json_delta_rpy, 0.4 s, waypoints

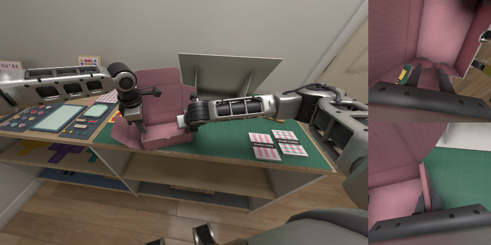R 491 -123 34, 59 0 -81, 0 -100 0, 10. L 487 65 84, 12 -1 -99, -99 1 -12, 39. Base. Head -14 45. Camera 115 -19 435, 69 -17 -70, -24 -97 0

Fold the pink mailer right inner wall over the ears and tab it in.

{"right": {"position": {"x": 1.6, "y": -0.6, "z": -20.5}, "rotation": {"roll": 0.2, "pitch": 0.8, "yaw": -0.1}, "grip": 0.07}, "left": {"position": {"x": -1.7, "y": 0.9, "z": -12.8}, "rotation": {"roll": 0.4, "pitch": 1.7, "yaw": -0.5}, "grip": 0.37}, "base": {"forward": 0.0, "left": 0.1, "turn_left": 0.0}, "head": {"pan": 0.1, "tilt": 0.0}}
